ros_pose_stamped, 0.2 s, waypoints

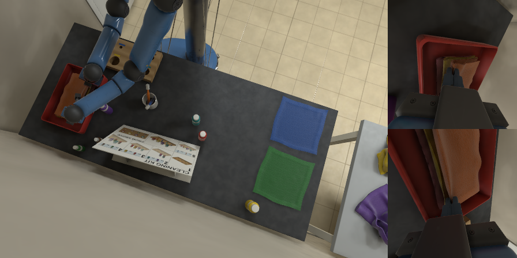R 556 164 58, 37 -35 -86, 63 -59 51, 4. L 692 310 58, 37 -35 -86, 63 -59 50, 5. Base. Camera 235 803 1188, -7 -16 -98, -92 40 0
right_pose: {position: {x: 0.5558, y: 0.1640, z: 0.0578}, orientation: {x: 0.886, y: 0.383, z: 0.104, w: 0.241}}
right_gripper: {position: 0.0044}
left_pose: {position: {x: 0.6919, y: 0.3098, z: 0.0579}, orientation: {x: 0.886, y: 0.383, z: 0.103, w: 0.240}}
left_gripper: {position: 0.0047}
base: {forward: 0.0000, left: 0.0000, turn_left: 0.000}

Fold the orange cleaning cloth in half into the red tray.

right_pose: {position: {x: 0.5488, y: 0.1704, z: 0.0483}, orientation: {x: 0.886, y: 0.383, z: 0.103, w: 0.240}}
right_gripper: {position: 0.0000}
left_pose: {position: {x: 0.6842, y: 0.3166, z: 0.0488}, orientation: {x: 0.887, y: 0.383, z: 0.103, w: 0.239}}
left_gripper: {position: 0.0000}
base: {forward: 0.0000, left: 0.0001, turn_left: 0.000}
